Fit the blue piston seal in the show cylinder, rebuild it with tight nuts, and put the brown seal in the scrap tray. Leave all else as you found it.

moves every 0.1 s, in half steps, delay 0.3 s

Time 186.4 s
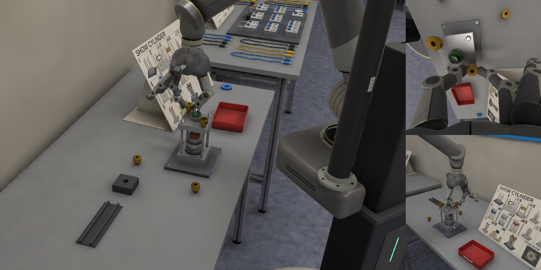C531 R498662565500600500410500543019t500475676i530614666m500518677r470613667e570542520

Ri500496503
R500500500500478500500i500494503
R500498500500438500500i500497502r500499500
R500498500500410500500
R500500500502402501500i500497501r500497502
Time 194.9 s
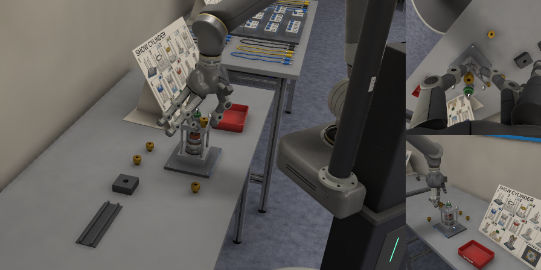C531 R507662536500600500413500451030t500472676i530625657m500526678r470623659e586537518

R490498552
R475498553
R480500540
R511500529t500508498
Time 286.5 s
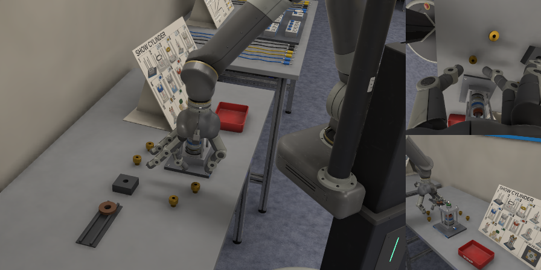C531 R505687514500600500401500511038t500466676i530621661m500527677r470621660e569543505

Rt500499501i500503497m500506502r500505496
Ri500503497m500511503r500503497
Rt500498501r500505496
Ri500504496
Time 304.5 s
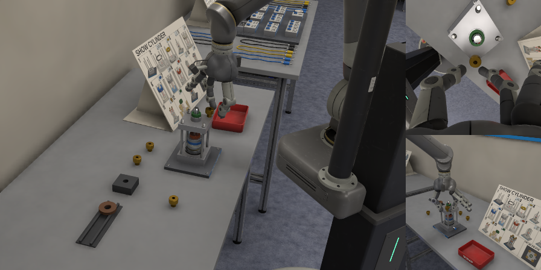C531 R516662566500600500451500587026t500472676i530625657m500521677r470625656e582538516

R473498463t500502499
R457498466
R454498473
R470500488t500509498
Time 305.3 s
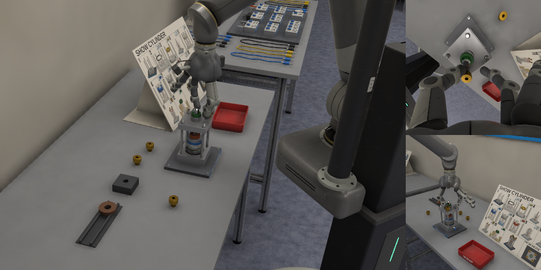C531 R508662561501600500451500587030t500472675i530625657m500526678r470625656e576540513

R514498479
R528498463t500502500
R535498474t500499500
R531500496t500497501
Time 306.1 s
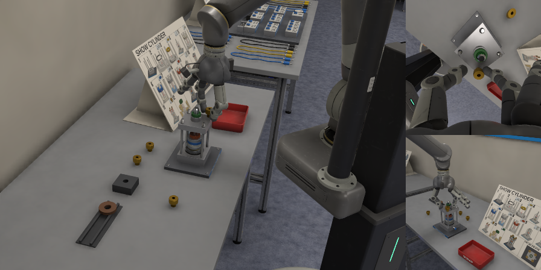C531 R515662557500600500451499587036t500474676i530625657m500533679r470625656e587537517

R497500533m500487497
R467500571m500490497
R462502554m500499500
R480500503m500503501
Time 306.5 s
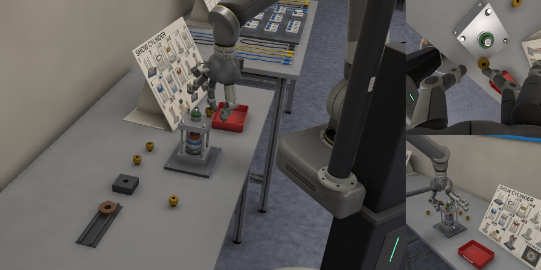C531 R520662560500600500451500587029t500472676i530625657m500524678r470625656e590537519

R483496475t500502500m500504502e498502487
R468500470m500503501
R459500473t500504499
R464498481
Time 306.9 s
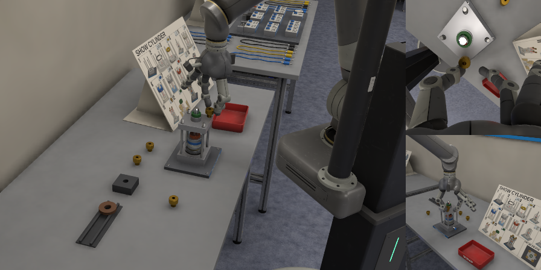C531 R514662564501600500451501587033t500468677i530625657m500524678r470625656e580539515

R483498481t500509498
R502500477
R508500482t500502500
Rt500499500
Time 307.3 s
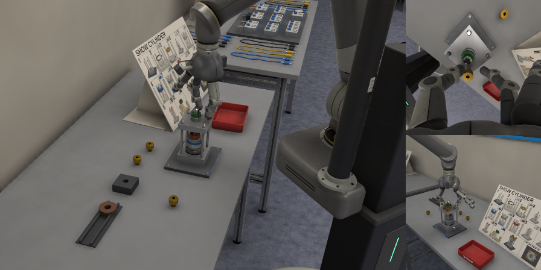C531 R508662560501600500451500587031t500472676i530625657m500525678r470625656e577540513

R501500498
hold
Rt500499500
R502478501
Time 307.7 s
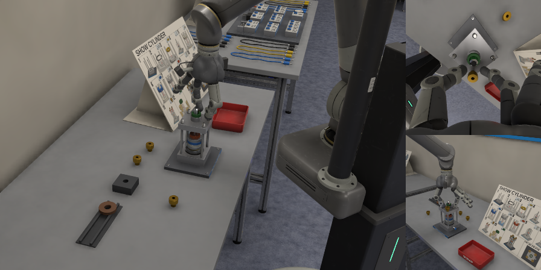C531 R509662558500600500451500587029t500473676i530625657m500525678r470625656e579539513

R500450500t500498500m500502500
R477436494500490500500t500498500
R441438486500478500500
R407462476501468498500t500497500m500502500
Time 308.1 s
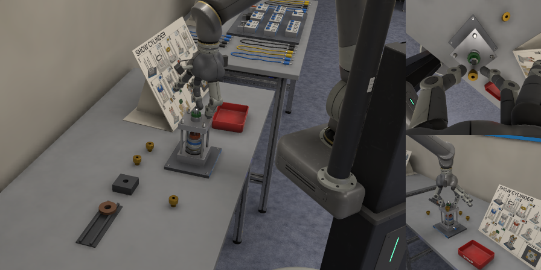C531 R509657557500600500451500587030t500472676i530625657m500526678r470625656e584538515

R391492472501460498500t500498500e399532454
R387520473500456500500
R389538472500454500500
R400556476499452502500
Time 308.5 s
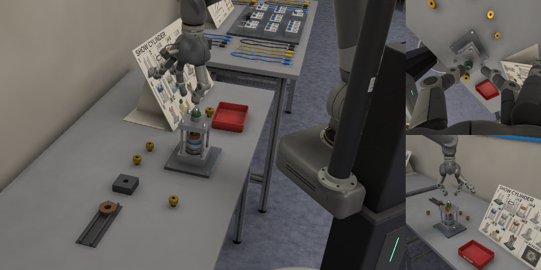C531 R489649552500600501430500571036t500469676i530625657m500528678r470625656e572542509

R414574480499452502500
R431592484499454502500
R447606488499454504500e434552502
R465608492499460504500
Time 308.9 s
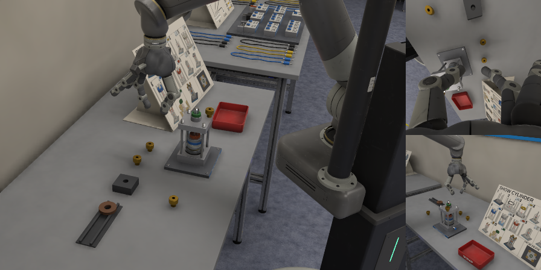C531 R468662547501600501409501541036t500469676i530625657m500528678r470625656e551553507

R480602495499468502500
R490580499499478502500
R496556499501486504500
R500530500
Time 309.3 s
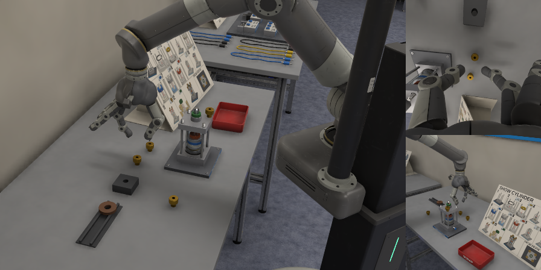C531 R461682545502600500401502517036t500469676i530625657m500528678r470625656e537564508

R503510499499498502500
R502502501
hold
hold
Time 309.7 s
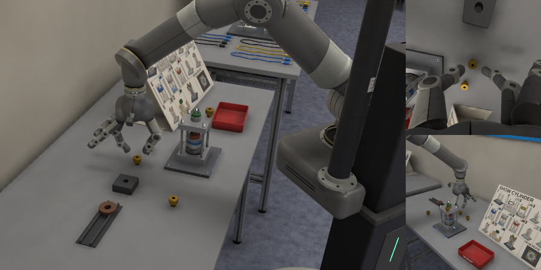C531 R461690545500600500401500510036t500469676i530625657m500528678r470625656e535566509

R500518500
R500538500
R502542501
R502534501t500504500m500495500
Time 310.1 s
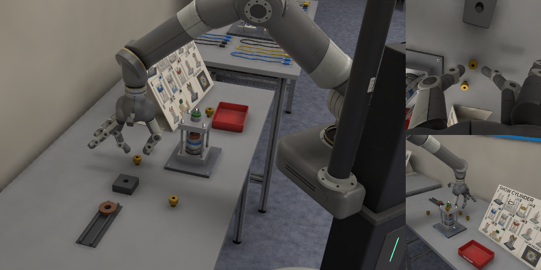C531 R461691545500600500401500510036t500469676i530625657m500528678r470625656e534567509

R502518501t500505500m500494500
Rm500494500
Rt500505500m500494499
R501498498t500505500m500494499
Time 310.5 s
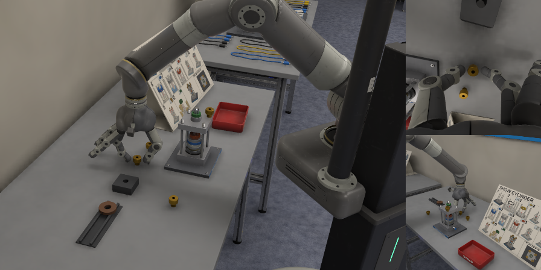C531 R461699545500600500401500510030t500471676i530625657m500525678r470625656e531570510

Rt500505500m500494500
Rt500501500m500498500r500499501
Rt500504498i500498502m500492497r500496503
Rt500507497i500494505m500487494r500493506
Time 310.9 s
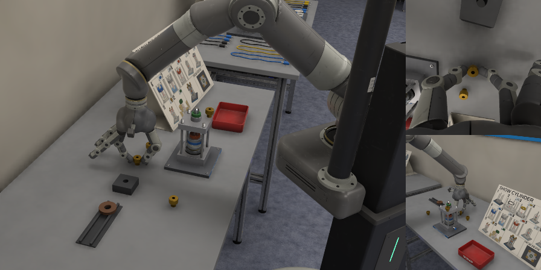C531 R461699545500600500401500510021t500476676i530625657m500520679r470625656e531570510

Rt500509497i500491508m500485494r500493506
Rt500510497i500492507r500492506
Ri500492506r500492506
Ri500492506r500492506
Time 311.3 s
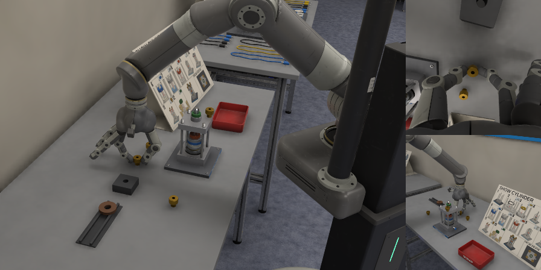C531 R461699545500600500401500510019t500476676i530619662m500519678r470619661e531570510

Rr500492505
Ri500498501r500492505
R500498500r500492505
R500488500r500492505
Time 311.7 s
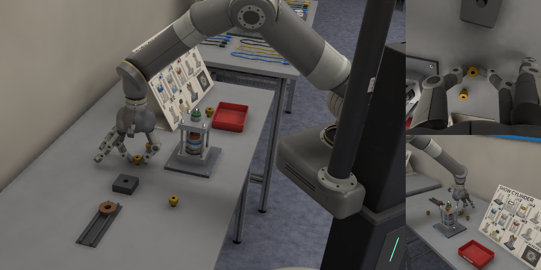C531 R461699545500600500401500510019t500477676i530609670m500519678r470610668e531570510

R500474500i500497502r500492504
R502454501i500495503r500495502e518480491
R504434501
R508412501i500498501r500497501
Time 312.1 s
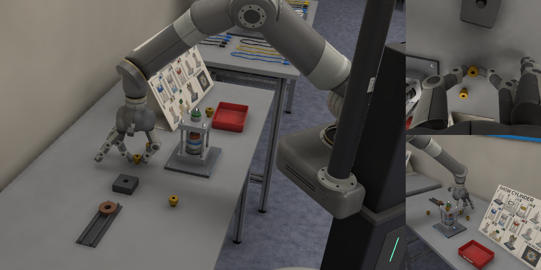C531 R461695545500600500401500510019t500477676i530607671m500519678r470599675e533568509

R516398503i500498501
R530392504
R545394505e568448498
R566406506
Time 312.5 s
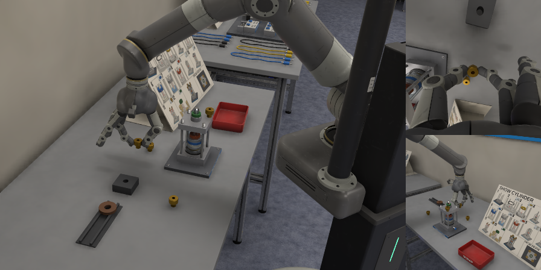C531 R464675545499600500401499510019t500477676i530603673m500519678r470596676e541560509

R584422508i500498501
R595448512
R595474512
R575502509
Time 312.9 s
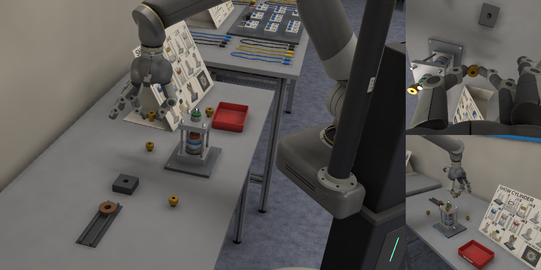C531 R479656547499600500401499510019t500477676i530601674m500519678r470595676e560547510

R549520505
R525520500
R508512501
hold
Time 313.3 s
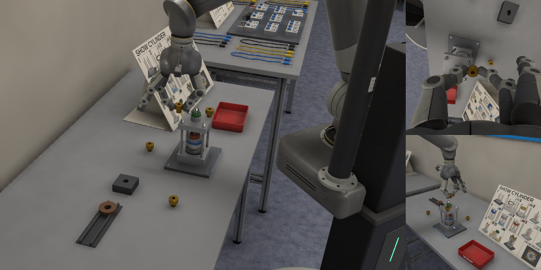C531 R494657549499600500401499510019t500477676i530600674m500519678r470595676e574541514

R500502500
hold
hold
R498504499
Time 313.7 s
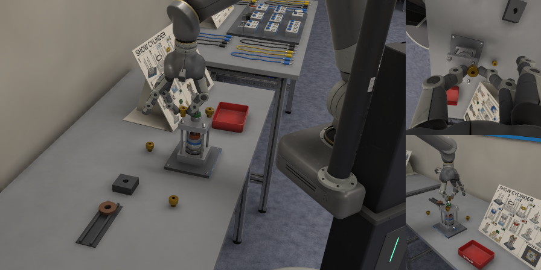C531 R494658549500600500401500510019t500477676i530600674m500519678r470595676e573541514

R498508499
R498510499
R500512500
R502514501
R500510500
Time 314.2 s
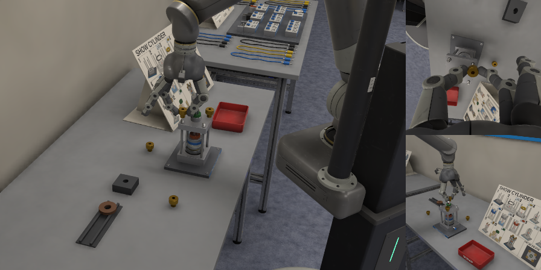C531 R494659549500600500401500510019t500477676i530600674m500519678r470595676e572541513

R500506500
R500504500500508500500
R500502500500542500500e494502487
R501500498500580500500
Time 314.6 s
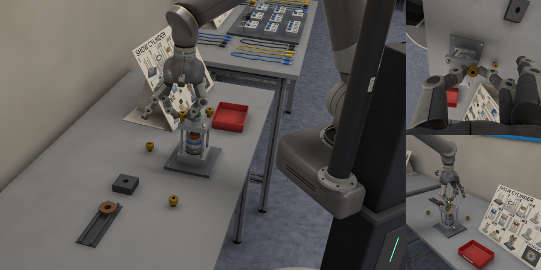C531 R494661549500600500401500510019t500477676i530600674m500519678r470595676e571542513

R501500498500596500500
R501500498500600500500e493506476
R501500498500600500500
R501500498500600500500
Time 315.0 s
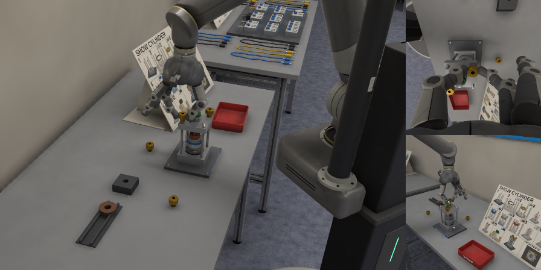C531 R494662549500600500413500549019t500477676i530600674m500519678r470595676e570542510

R501500498500598500500e488508468
R501500498500598500500
R501500498500598500500
R501500498500592500500t500506498i500499500m500489496e485516463
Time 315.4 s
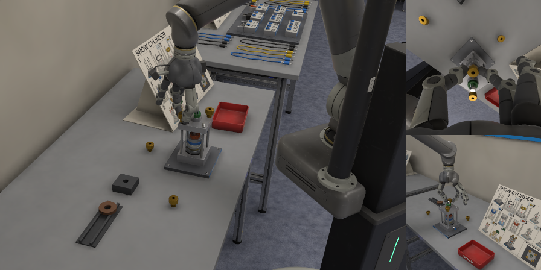C531 R494662549500600500472500596019t500477675i530600674m500519678r470595676e567544504

R501500498500556500500t500502499m500496499
R501500498500518500500t500499500i500501500m500501500
Rt500497500i500501500m500501500
Rt500496500m500502500
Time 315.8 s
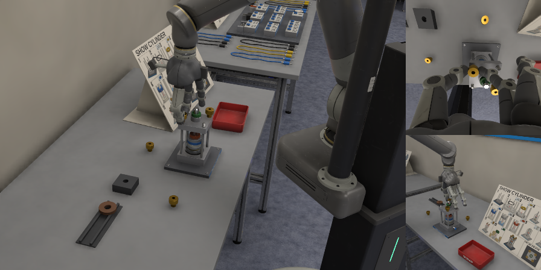C531 R494662549500600500541500591020t500477675i530599675m500520678r470595676e565547497

Rt500496500m500503500
Rt500498500
hold
Ri500511493m500501500r500513493
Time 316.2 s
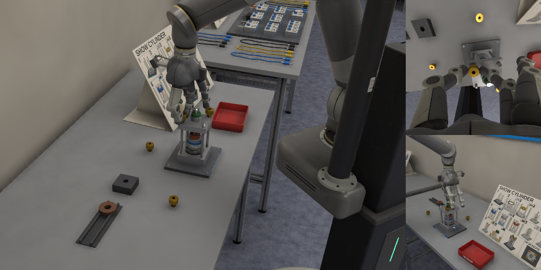C531 R494662549500600500544500590027t500474676i530601674m500524678r470595676e565547497

Rt500499500i500517488r500517491
Ri500518488r500517490
Ri500514490r500515490
Ri500509493r500513490
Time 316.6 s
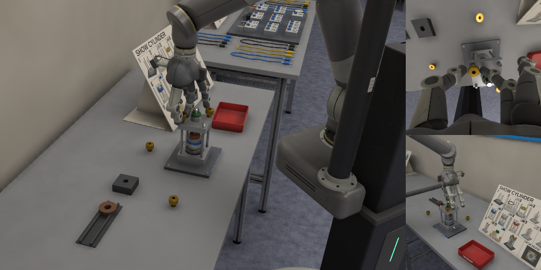C531 R494662549500600500543500590029t500473676i530609669m500525678r470605671e565547497

R500500500500492500500r500510492
R500500500500452500500i500502498r500506495
R499500502500410500500
R501500503500392500500e517484538
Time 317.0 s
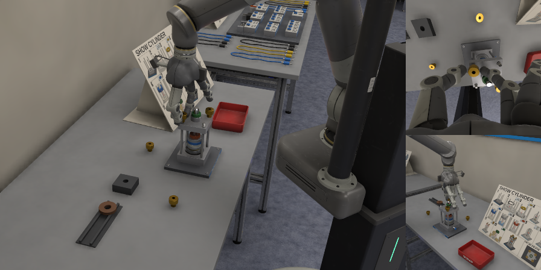C531 R494662549501600500536500593030t500472676i530623658m500525678r470622659e565547497

R504502501500396500500i500503497
R516502508500426500500
R528500518500460500500i500504496
R517498525500484500500
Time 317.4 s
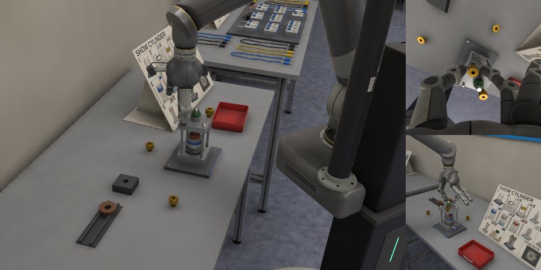C531 R495662549500600500462500592030t500472676i530622660m500525678r470625657e568544505

R494498523i500504496
R478502509i500503497
R472500495
R462498487
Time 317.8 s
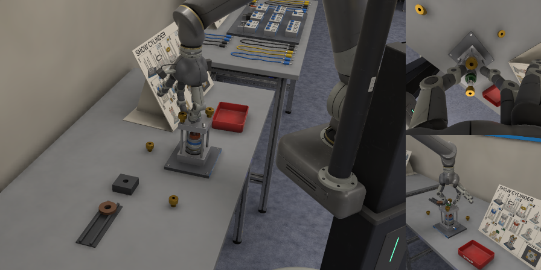C531 R497662554500600500451500587030t500472676i530622660m500525678r470625657e569543509

R450500485t500505499
R451502502t500508499i500503497
R469500510t500510498e471516492
R513498462t500509498e524492485
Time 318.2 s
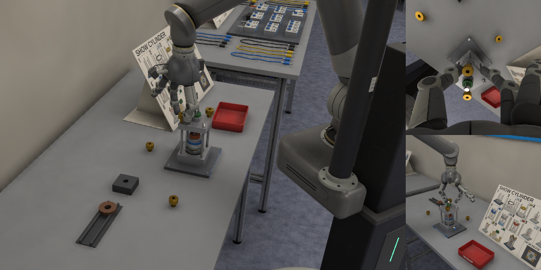C531 R490662551501600500451500587037t500465677i530621660m500525678r470625657e564545507

R549498413t500508498i500503497e573468485
R546498442499500502500t500502500e556474496
R522500503t500498501
R517504531i500503497
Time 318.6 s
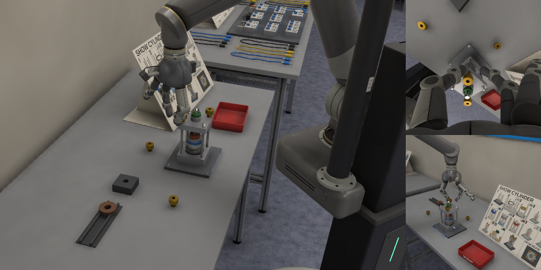C531 R492662540500600500451500587027t500475675i530619662m500525678r470625657e568544505

R532500535m500503500
R546500539t500498500i500506494m500506501
R548504544i500507494
R511500540m500491498
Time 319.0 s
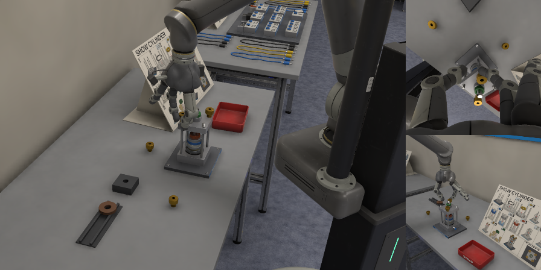C531 R494662544499600500449499586038t500473676i530618663m500534680r470625657e572542506

R479500541i500503497
R470502525i500503497
R472500501i500503497
R463498485
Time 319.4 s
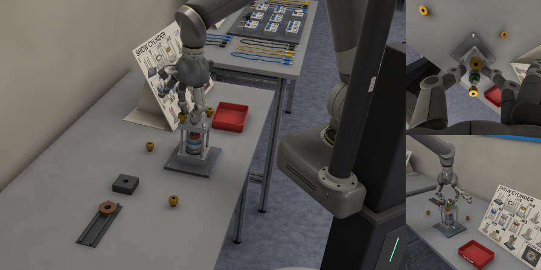C531 R496662553500600500451500587032t500472676i530621660m500526678r470625657e570542509

R451500487t500505499
R452500504t500508498
R469500510t500509498i500504496
R513500462t500509498e525492483
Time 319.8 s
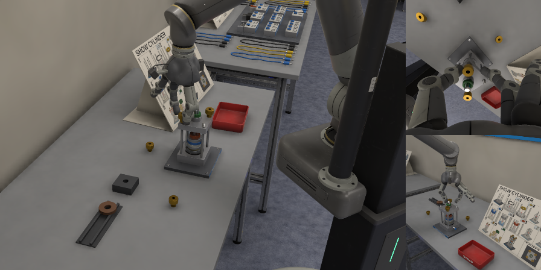C531 R490662551501600500451501587037t500466677i530622659m500526678r470625657e564545507

R551498414t500507498
R546496440t500502500
R522500503t500498500
R516504533t500497501
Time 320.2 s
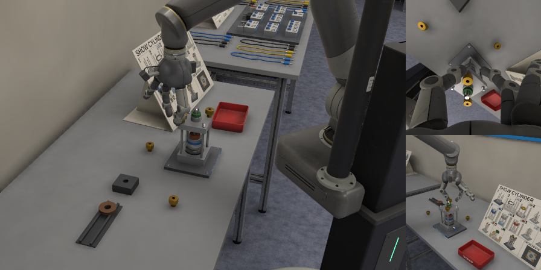C531 R493662540500600500451500587028t500475675i530622659m500526678r470624657e568544504

R532500535
R544500537m500505502
R550502551m500505501
R541502571
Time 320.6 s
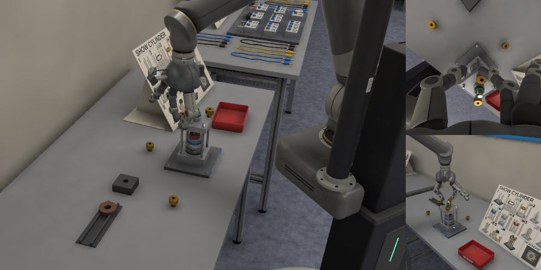C531 R493662542498600499448500586027t500473676i530622659m500523677r470624657e572542506

R524500572
R486498533m500497499
R456504491m500498500
R451506476m500498500
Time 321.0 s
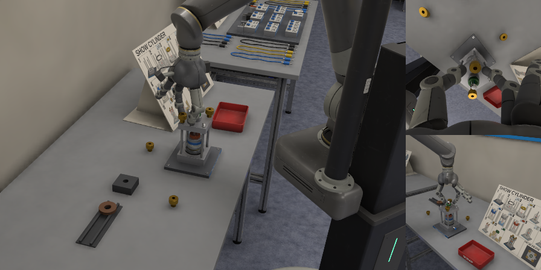C531 R499662554499600499450500587033t500473676i530622659m500528678r470624657e571542510

R453496488t500505499
R456500506t500508499e463518485
R462500518t500509498
R483500519t500508498
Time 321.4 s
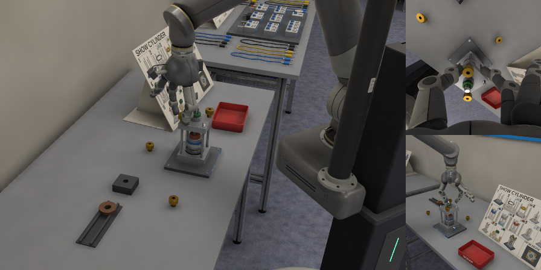C531 R488662551500600500451501587037t500466677i530622659m500526678r470624657e564546507

R497498509
Rt500501500
hold
R506500494t500498501
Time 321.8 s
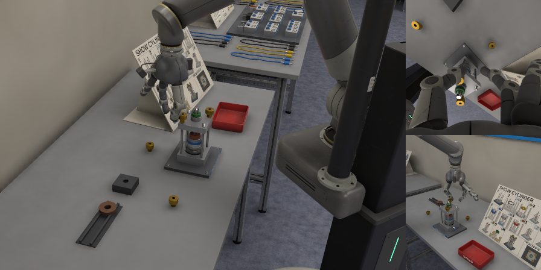C531 R485662553500600500451500587029t500474675i530622659m500526678r470624657e558548506

R531500447
R556500405t500498500
R549498439
R523498502
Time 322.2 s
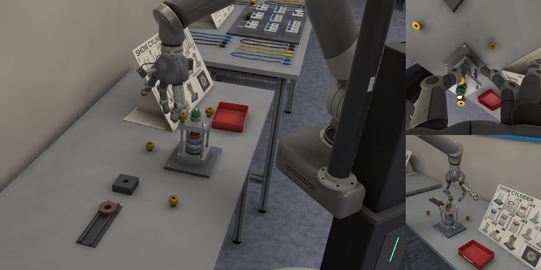C531 R487662549500600500451500587029t500474676i530622659m500526678r470624657e563546505

R515502531
R530500536
R544500539
R548502551m500504500
